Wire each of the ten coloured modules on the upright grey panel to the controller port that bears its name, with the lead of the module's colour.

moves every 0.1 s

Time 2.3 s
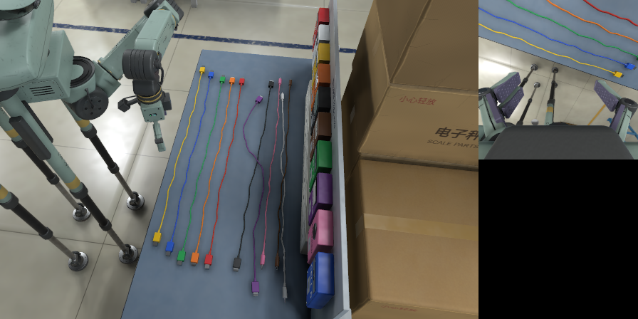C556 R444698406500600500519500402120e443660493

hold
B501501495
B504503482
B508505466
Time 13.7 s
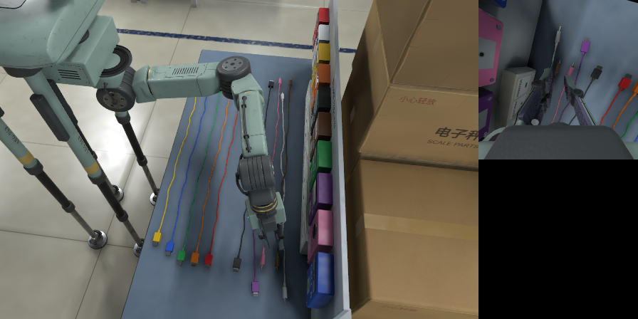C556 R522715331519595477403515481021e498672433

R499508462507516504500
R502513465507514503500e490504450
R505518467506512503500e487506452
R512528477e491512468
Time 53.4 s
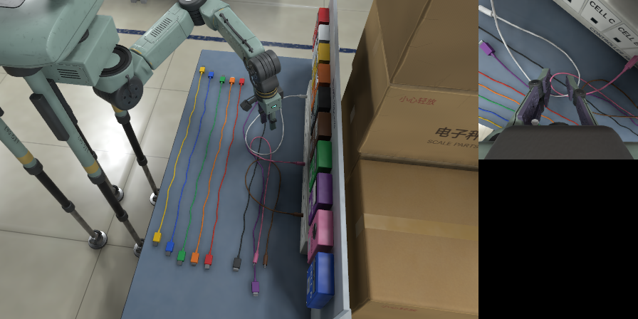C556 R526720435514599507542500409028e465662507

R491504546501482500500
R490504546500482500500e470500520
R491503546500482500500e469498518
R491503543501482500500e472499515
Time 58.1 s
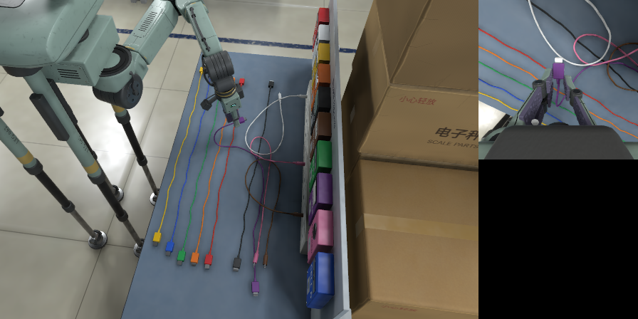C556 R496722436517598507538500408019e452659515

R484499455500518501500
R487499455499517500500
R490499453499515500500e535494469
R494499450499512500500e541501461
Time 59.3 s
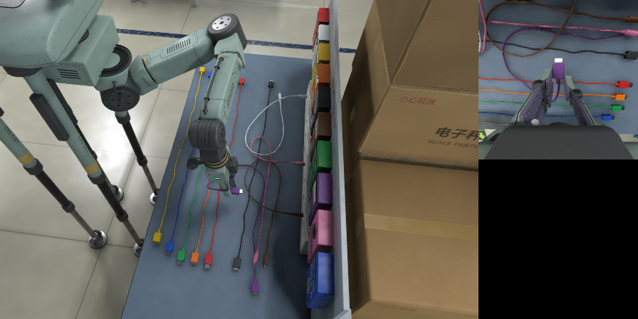C556 R493721373517599499490501401019e493659460

R530502460e508504463
R537503464499500499500e506504467
R542504468e505507470
R544506471e504509472
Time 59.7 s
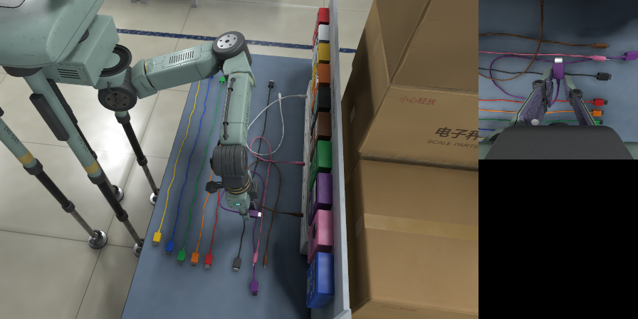C556 R508722353516599499487501401019e496662444

R546508474
R544512482
R541515490
R533513496e501508492
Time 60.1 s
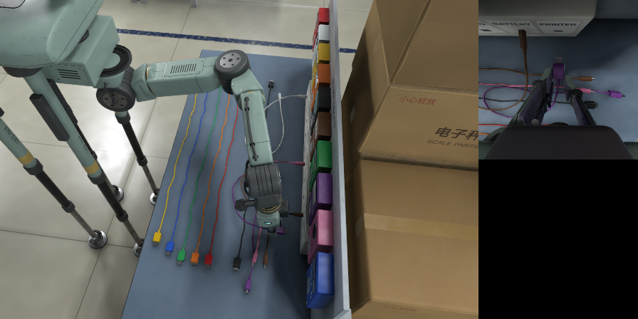C556 R526727344516599498487500401019e498668433

R524508499e501505494
R513503501e501504498
Re500500501
hold
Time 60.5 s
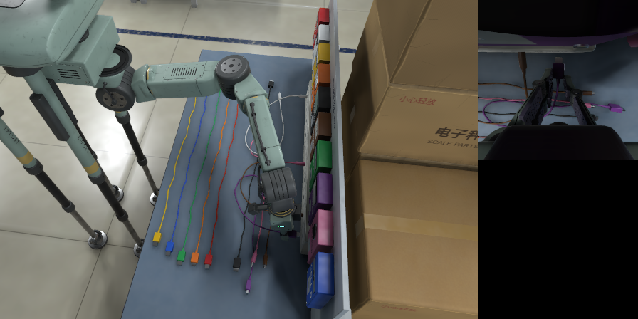C556 R533729343517599498487500401019e498670432

hold
hold
hold
hold
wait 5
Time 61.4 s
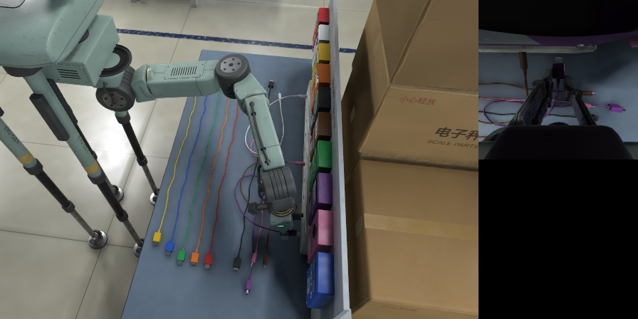C556 R533729344517598498487500401019e498669432

R502500500
R504500500
R505500499500499500500
R505500499500499499500
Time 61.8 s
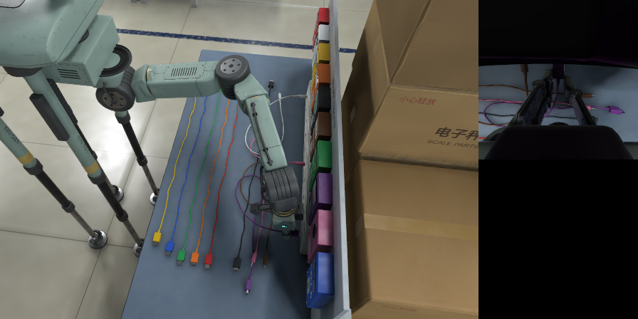C556 R534729343517599498488500401019e498670431

R506500499
R506500500500500499500
R507500501500500498500
R509500501499500497500
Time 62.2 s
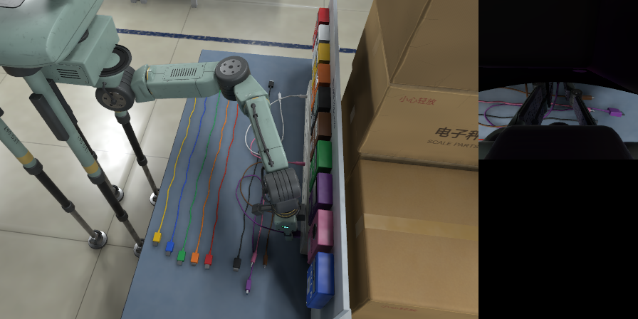C556 R536729343518598498488500401019e498670430

R510500501
R512500501500499497500
R513500501500499497500
hold
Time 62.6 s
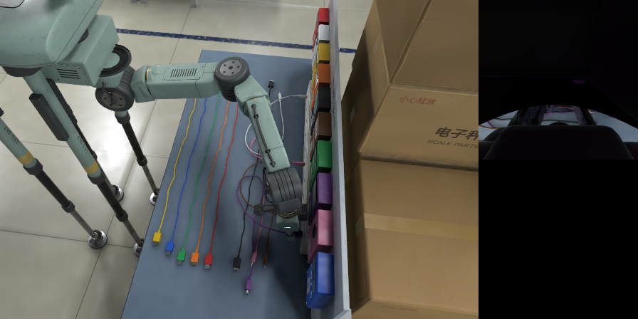C556 R537729343518598498488500401019e498670430

hold
R504500500500499499500
R499499500500499501500
R498499500500500501500
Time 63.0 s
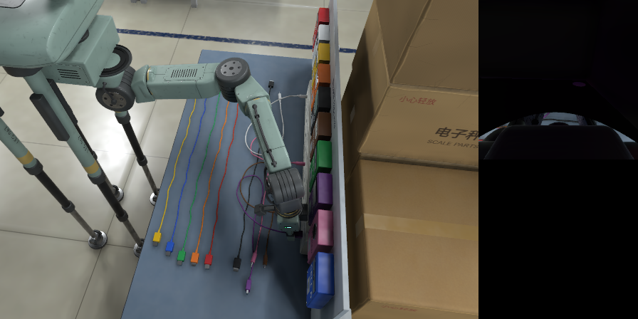C556 R537729343517599498489500401019e498671430

hold
hold
R500499500
hold
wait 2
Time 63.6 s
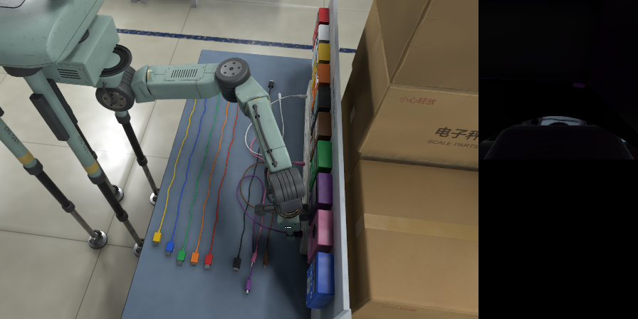C556 R537729343517599498488500401019e498671429

R499500500500500500510
R499500500500500500509
hold
hold
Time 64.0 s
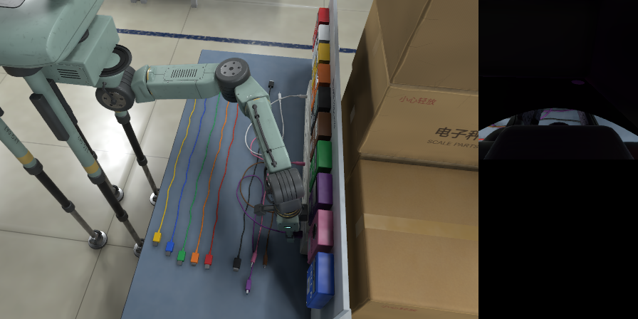C556 R537729343517599498488500401028e498671429

hold
hold
R493490501500501500500
R485482501500504500500
R483481502500510500500
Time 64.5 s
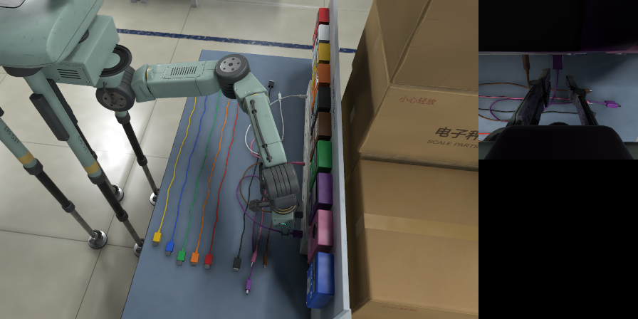C556 R532724343517599497483500401028e497669431

R485486502500516500500
R485489500500518500500e499494510
R484491499500519500500e499494508
R483493497500519501500
